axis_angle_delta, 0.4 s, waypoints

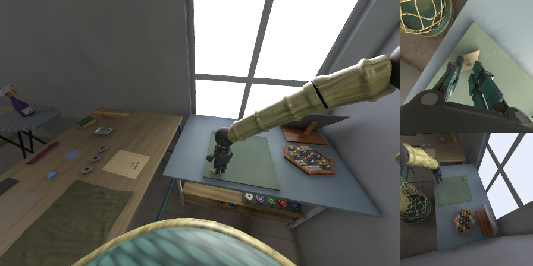R 545 129 43, 0 1 -100, 80 61 0, 23. Camera 125 37 670, 67 33 -67, 45 -89 0

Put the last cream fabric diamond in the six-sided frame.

position: 0.0 0.1 0.0; rotation: -0.23 -0.77 -0.60 0.1; gripper: 0.0
